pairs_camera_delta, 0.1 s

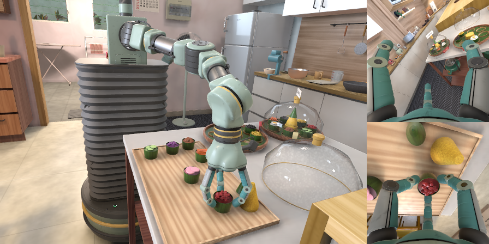R 96 182 538, -1 96 28, 3 28 -96, 44, tips 0 -28 147, 26 15 147, -27 16 147. L 96 -354 1291, 75 33 -58, -66 33 -67, 142, tips 0 82 147, 71 -41 147, -71 -41 147. Base. Camera 1110, 5 -94 -35

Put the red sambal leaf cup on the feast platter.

R: position x=+8 y=-29 z=+4 rotation rx=+0.0 ry=+0.4 rz=+0.2 grip=-16 thumb thumb_x=+0 thumb_y=+6 thumb_z=-3 index index_x=-8 index_y=-5 index_z=-4 middle middle_x=+7 middle_y=-5 middle_z=-3 | L: position x=+0 y=+0 z=+0 rotation rx=+0.0 ry=+0.0 rz=-0.1 | base forward=+0 left=+0 turn_left=+0.0
